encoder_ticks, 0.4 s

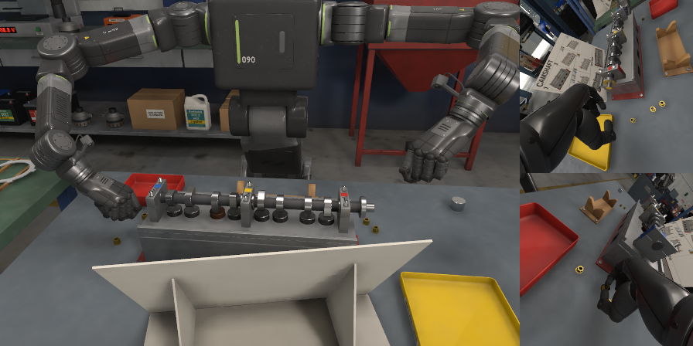R joints 74 62 -100 84 126 -57 -90, 411 -305 40, 0 0 -100, -5 100 0, 2, tips 19 34 106, 18 57 108, 6 45 62, -10 43 56, -22 42 51. L joints 97 82 -106 104 116 -53 -49, 404 357 182, 0 0 -100, -51 86 0, 12, tips 17 -28 106, 17 -66 108, 6 -44 74, -10 -41 66, -21 -39 59. Torso joints 342. Base. Camera 1079 128 582, -86 -13 -50, -13 99 -2
2887,2754,907,3006,3485,1399,1022,2,19,34,106,18,57,108,6,45,62,-10,43,56,-22,42,51,3155,2983,847,3228,3368,1440,1490,12,17,-28,106,17,-66,108,6,-44,74,-10,-41,66,-21,-39,59,342,0,0,2048

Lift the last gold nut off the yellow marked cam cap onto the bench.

2833,2733,898,2955,3512,1448,976,0,20,44,101,21,47,101,6,45,62,-10,43,56,-21,41,51,3155,2983,847,3228,3367,1439,1490,11,17,-28,107,17,-66,108,6,-44,74,-10,-41,66,-20,-39,59,341,0,0,2048
